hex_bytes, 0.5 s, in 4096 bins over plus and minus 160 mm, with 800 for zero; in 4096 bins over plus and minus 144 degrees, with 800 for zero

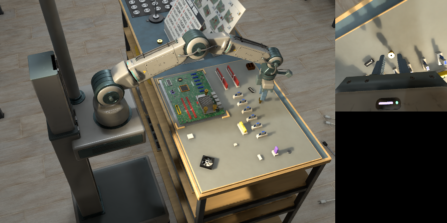R 434 1192 1148, 0 100 0, -4 0 -100, 31. Base. Camera 1257, 0 75 66, 100 1 0

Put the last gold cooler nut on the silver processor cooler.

8018028D8800800800B7C800800800
